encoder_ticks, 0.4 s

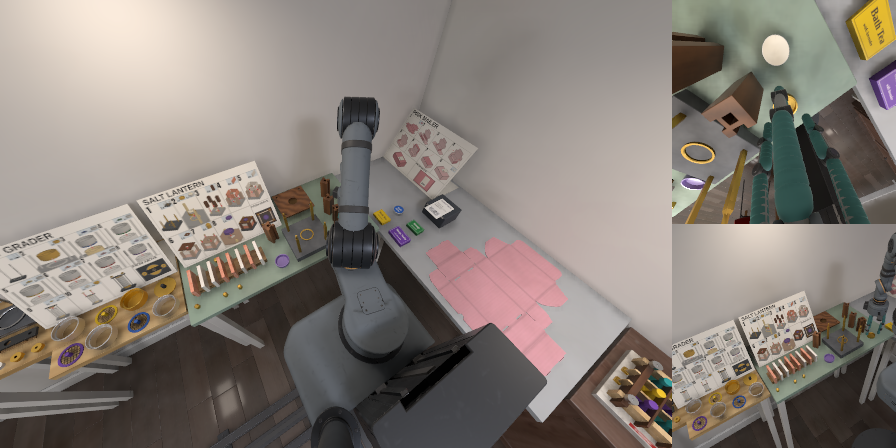R joints 15 20 47 121 -4 14 -38, 472 -221 47, 0 0 -100, 0 -100 0, 61. Torso joints 875. Base. Camera 3 131 839, 50 -31 -81, -52 -85 0
2216,2275,2581,3425,2005,2206,1616,61,875,0,0,2048

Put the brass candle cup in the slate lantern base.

2214,2275,2591,3426,2017,2190,1614,61,875,0,0,2048
